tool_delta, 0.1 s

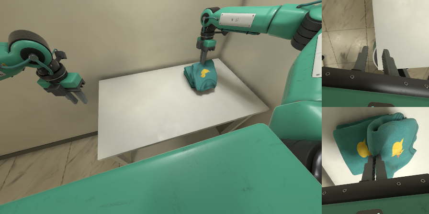R 247 400 606, 6 98 -21, 26 -21 -94, 4. L -329 362 281, 0 100 -1, 100 0 3, 30. Camera 530, 0 82 57, 100 0 0

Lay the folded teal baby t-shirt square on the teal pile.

R500488504500500500499 L500500500500500500500
